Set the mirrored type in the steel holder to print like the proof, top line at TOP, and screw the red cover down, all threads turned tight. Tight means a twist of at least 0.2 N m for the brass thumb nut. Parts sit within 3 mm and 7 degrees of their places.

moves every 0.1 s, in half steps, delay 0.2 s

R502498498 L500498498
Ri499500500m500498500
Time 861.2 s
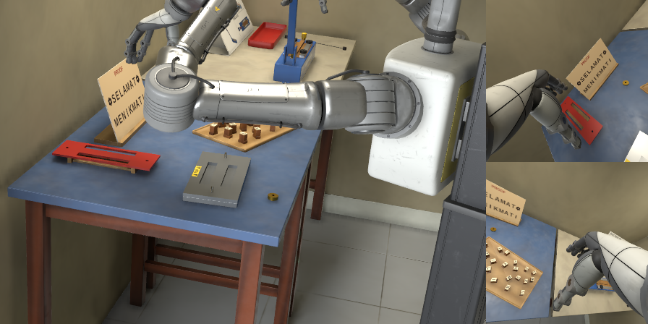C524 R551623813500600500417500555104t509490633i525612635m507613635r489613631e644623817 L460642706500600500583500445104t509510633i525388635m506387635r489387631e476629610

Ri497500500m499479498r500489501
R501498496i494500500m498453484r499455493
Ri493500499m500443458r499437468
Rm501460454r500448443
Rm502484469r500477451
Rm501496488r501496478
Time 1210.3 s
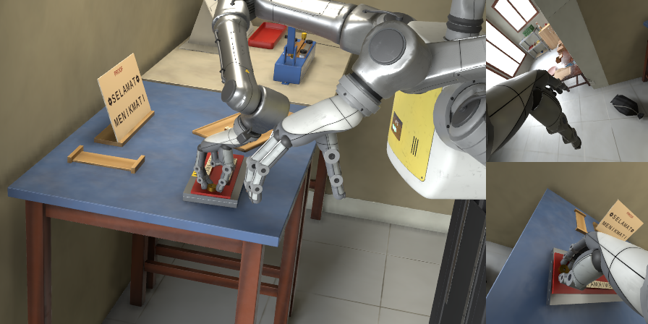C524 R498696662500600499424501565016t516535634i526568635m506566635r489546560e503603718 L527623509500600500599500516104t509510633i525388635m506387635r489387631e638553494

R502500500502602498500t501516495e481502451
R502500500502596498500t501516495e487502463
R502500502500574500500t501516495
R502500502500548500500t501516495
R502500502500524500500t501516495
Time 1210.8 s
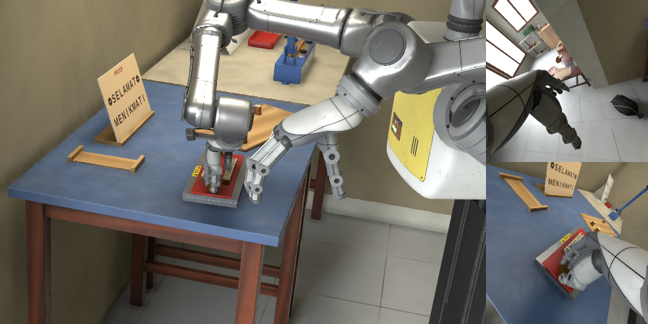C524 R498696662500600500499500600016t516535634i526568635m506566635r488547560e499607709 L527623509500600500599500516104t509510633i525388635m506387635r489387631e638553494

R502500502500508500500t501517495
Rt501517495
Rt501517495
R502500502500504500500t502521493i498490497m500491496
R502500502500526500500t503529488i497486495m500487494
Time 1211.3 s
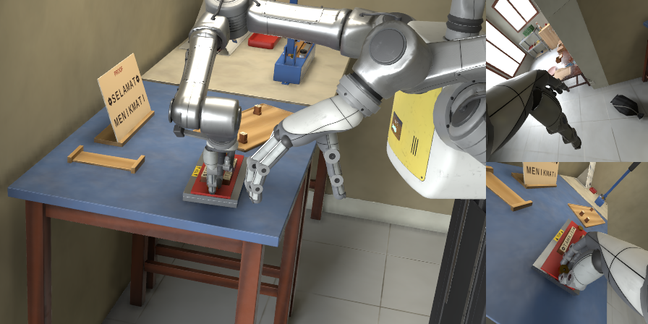C524 R498696662500600500510500600016t516535634i526567635m506565635r488547560e499608709 L527623509500600500599500516104t509510633i525388635m506387635r489387631e638553494

R502500502500552500500t503530488i497485495
R502500502500580500500t502527490i498486496
R502500502500600500500t503530488i498485495e511526529
R499500504500610500500t503532487m498486494
R497500505500614502500t504532487
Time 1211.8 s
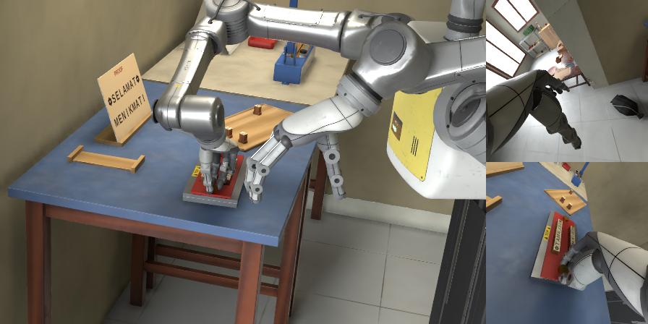C524 R498696661500600500559500581015t516534635i527567635m507563634r488547560e500613713 L527623509500600500599500516104t509510633i525388635m506387635r489387631e638553494

R496500509500616502500t503530488i496486495m499494497
R498500510500610500500t502521492i496488496m500499499
R500500510500582500500t502519493i496489497m501500500
R502500511500556500500t502521492i497488496
R502500513500544500500t503525491i498487496m500497499
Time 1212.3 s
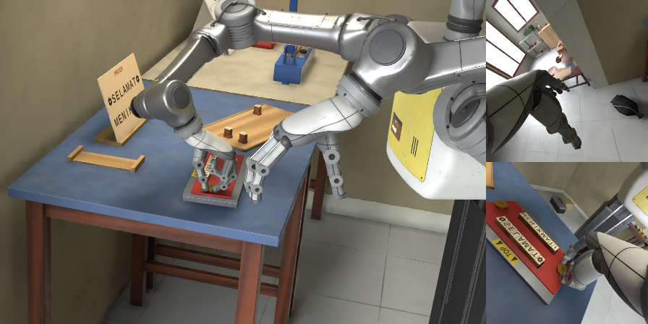C524 R497696660500600500600500502012t516535634i526568636m506557632r488547560e507618726 L527623509500600500599500516104t509510633i525388635m506387635r489387631e638553494

R502500513500540500500t503525491
R504500513500538500500t503525491m500495498
R504500511500538500500t503525491e519496528
R504500511500542500500t503525491e524494533
R506502511500540500500t503524491i497489496
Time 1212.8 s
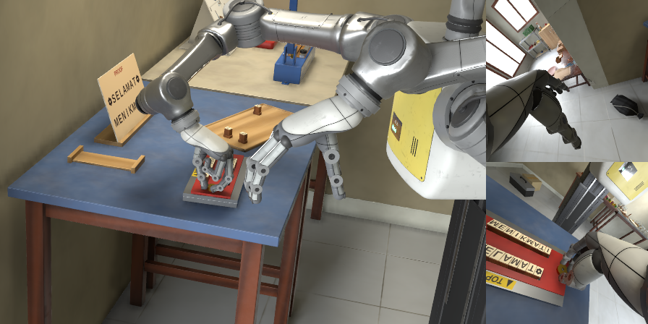C524 R497696661500600500594500466012t516535634i527567636m507559633r488547560e512618734 L527623509500600500599500516104t509510633i525388635m506387635r489387631e638553494

R506502509500526500500t503524491m499493496
R506502509t503524492i498490497
Rt503524491i498490497
Rt503525491m500492496
R507500507500506500500t503525490
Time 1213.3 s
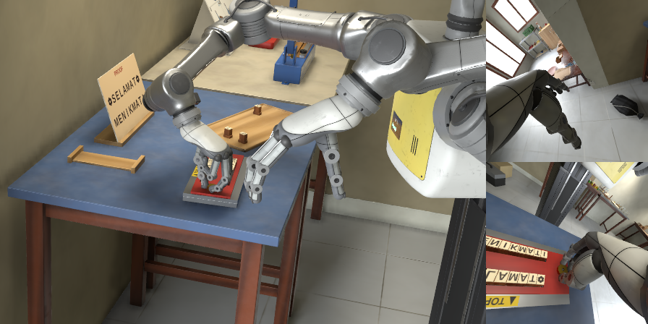C524 R497696661500600500586500449012t516535634i527567635m506560633r488547560e515618738 L527623509500600500599500516104t509510633i525388635m506387635r489387631e638552494

R507500507500524500500t503526490i497489496
R506500509502542500500t503526490
R506500509502548500500t503526490m499491495
R509502508500542500500t503526490
R509500508500526500500t503527490
Rt503527490i498488496
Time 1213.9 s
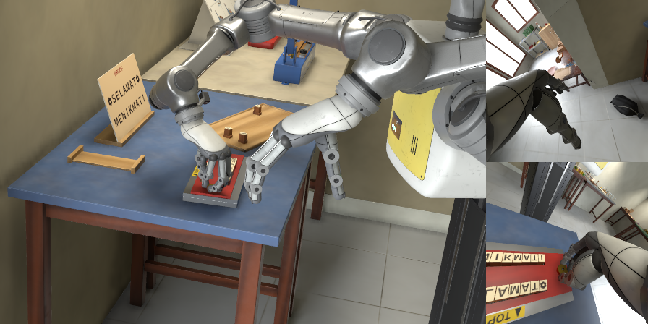C524 R496696661500600500569500428013t516535634i526568635m506560633r488547560e520617744 L527623509500600500599500516104t509510633i525388635m506387635r489387631e638552494

Rt503528489i497487496
Rt503528489i497487496
R509500506500506500500t503527489
R509500506500524500500t503527490
R509500506500542498500t503527490
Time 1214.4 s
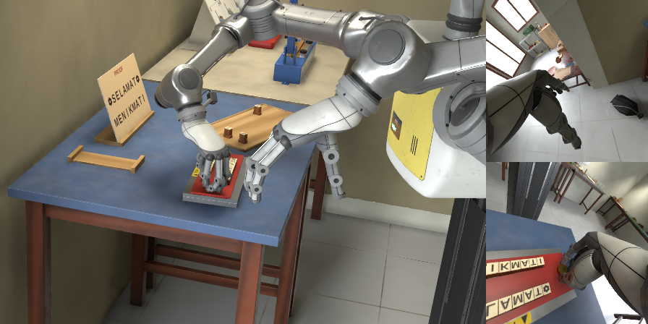C524 R496696661500600500564500423012t516535634i527568636m505559632r488547560e521617746 L527623509500600500599500516104t509510633i525388635m506387635r489387631e638552494

R509500506500548498500t503527490
R509502504500544500500t503527489i497488496m501490495
R507502504500526500500t503526490m501490496
Rt503526490m501488494
Rt503527490m500487494
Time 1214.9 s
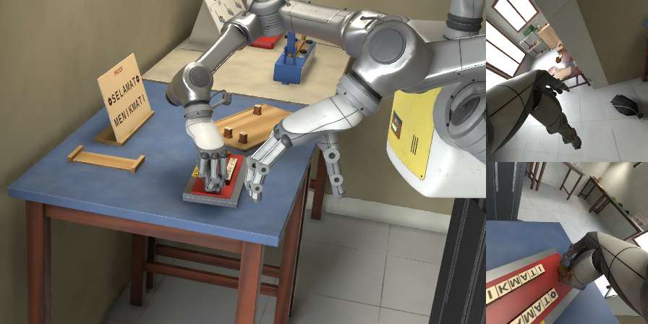C524 R497696662500600500535500406014t516535634i527568636m506562633r488547560e527615751 L527623509500600500599500516104t509510633i525388635m506387635r489387631e638552494

Rt503527490
R502498500500500500500t503527489m499487493
Rt503527489
Rt503527490
Rt503526490
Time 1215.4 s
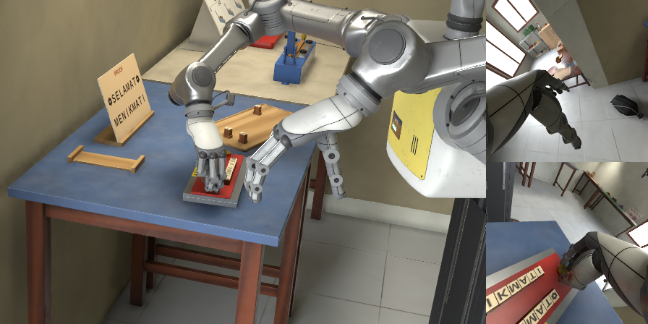C524 R496696662500600500533500406014t516535634i526568636m506562633r488547560e527615751 L527623509500600500599500516104t509510633i525388635m506387635r489387631e638552494

Rt503526490m499486493
Rt503527490
Rt503527490m500487493
Rt503527490i497486496m501496498
Rt503526490i497485495
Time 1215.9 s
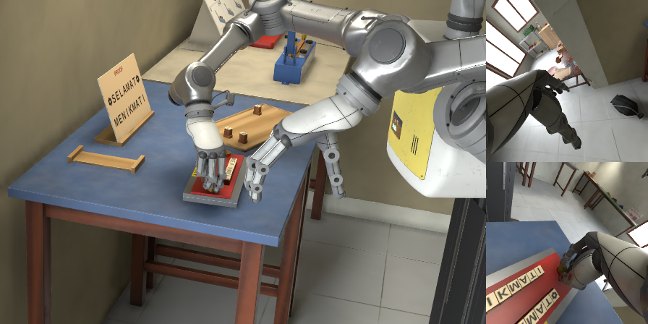C524 R496696662500600500534500406009t516536634i526569636m505554630r488547560e527615751 L527623509500600500599500516104t509510633i525388635m506387635r489387631e638552494

Rt503526490
Rt502521492i498488496m500498499
R508500500t501508498i499495499m500499500
R512502502t500499500i500501500m500501500
hold
R512502502i500501500
Rt500500499i500501500m500503501
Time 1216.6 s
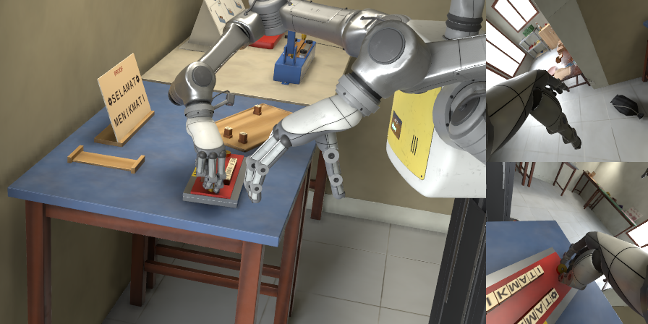C524 R496696662500600500533500406012t516534634i527570636m506554629r488547560e527615751 L527623509500600500599500516104t509510633i525388635m506387635r489387631e638552494

Rt500498500i500503500m500505502
Rt499494500i499505500m501513504r500499503
Ri499503500m501519506r500499505
Rt499497500i499500500m502524507r500499506
Rm502525508r501499506
Rm503524507r501499505
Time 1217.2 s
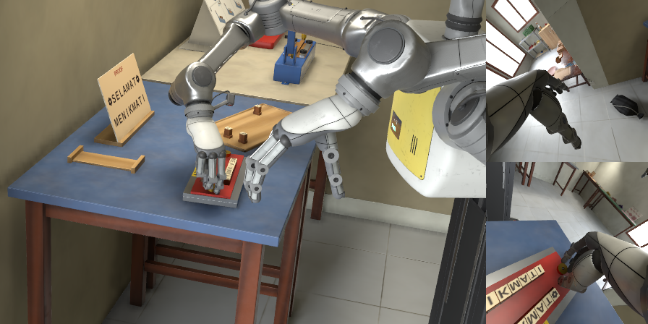C524 R496696662500600500533500406024t515528634i526574636m506562630r488546565e527614752 L527623509500600500599500516104t509510633i525388635m506387635r489387631e638552494

Ri500499499m500501501r500498504
R500490500m499492499
R500478500m499490499r500499501
R502464500
R502456500
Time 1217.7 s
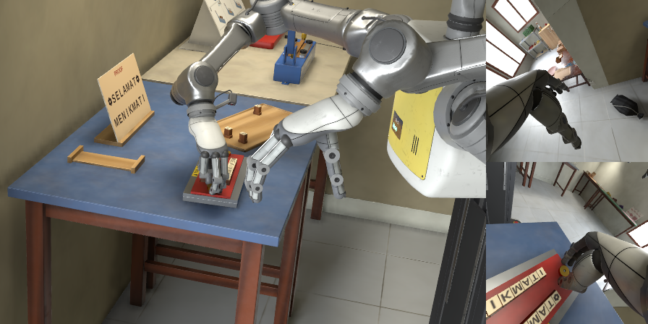C524 R497694662500600500533500406029t515528634i525572635m507575636r489543571e528614752 L527623509500600500599500516104t509510633i525388635m506387635r489387631e638552494

R502468500
hold
R502498500
hold
hold
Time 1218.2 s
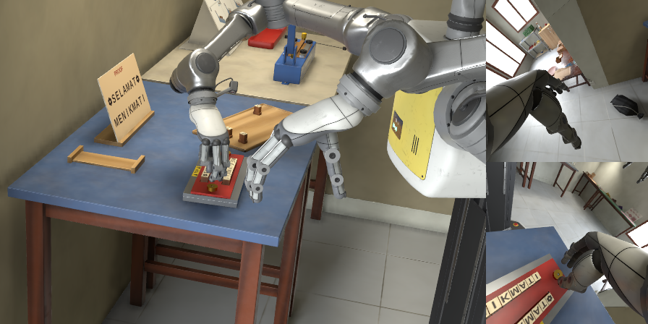C524 R497688662500600500533500406028t515528634i525572635m507573636r489543571e528611753 L527623509500600500599500516104t509510633i525388635m506387635r489387631e638552494

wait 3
R502498500
hold
hold
R507488506t500497500i500504501m500504500
R512476513t499494500i500507501m500507500
R518462522t499491500i500510500m500510500
R523452529t498489500i500511500m500510500
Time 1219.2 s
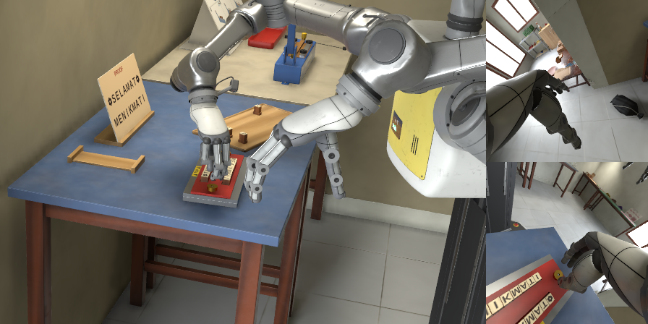C524 R498686663500600500533500406035t514526634i525576636m507576636r489543571e530609754 L527623509500600500599500516104t509510633i525388635m506387635r489387631e638552494

R525444536t498489500i500511500m500511500
R527438538t498489500i500511500m500511500
R529436538t498489499i500510499m500511499
R529436538t499491499i500508499m500508499
R525440536i500505500
